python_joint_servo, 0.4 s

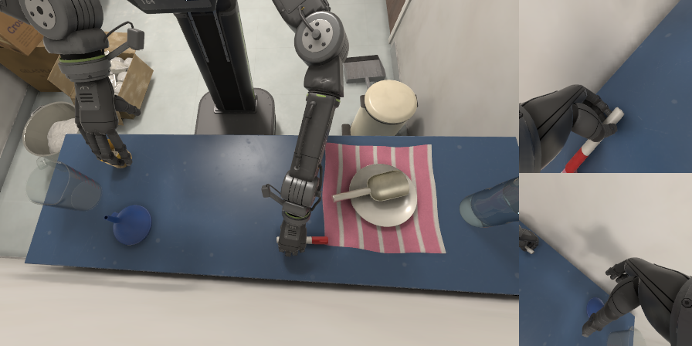R joints 128 13 -112 94 -91 68 -100, 544 20 337, 0 0 -100, 100 0 0, 81, tips 13 -10 103, 18 89 104, 3 90 105, -11 90 102, -24 88 86. L joints 81 36 -114 51 95 -26 12, 688 306 17, 0 0 -100, -99 15 0, 13, tips 14 -27 104, 18 -53 105, 3 -51 105, -11 -47 102, -23 -48 92. Torso joints 720. Camera 751 306 750, -32 -11 -94, -5 99 -9
right.servo_j([2.233, 0.231, -1.959, 1.633, -1.581, 1.187, -1.740])
right.gripper.move(0.081)
right.move_thumb(0.013, -0.010, 0.103)
right.move_index(0.018, 0.089, 0.104)
right.move_middle(0.003, 0.090, 0.105)
right.move_ring(-0.011, 0.090, 0.102)
right.move_little(-0.024, 0.088, 0.086)
left.servo_j([1.407, 0.621, -1.988, 0.893, 1.658, -0.447, 0.204])
left.gripper.move(0.013)
left.move_thumb(0.014, -0.027, 0.104)
left.move_index(0.018, -0.053, 0.105)
left.move_middle(0.003, -0.051, 0.105)
left.move_ring(-0.011, -0.047, 0.102)
left.move_little(-0.023, -0.048, 0.092)
torso.move(0.720)

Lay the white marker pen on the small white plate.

right.servo_j([2.233, 0.231, -1.959, 1.634, -1.581, 1.187, -1.739])
left.servo_j([1.561, 0.750, -2.005, 1.078, 1.587, -0.555, 0.301])
left.gripper.move(0.000)
left.move_thumb(0.014, -0.039, 0.100)
left.move_index(0.017, -0.046, 0.103)
left.move_middle(0.003, -0.047, 0.104)
left.move_ring(-0.010, -0.046, 0.101)
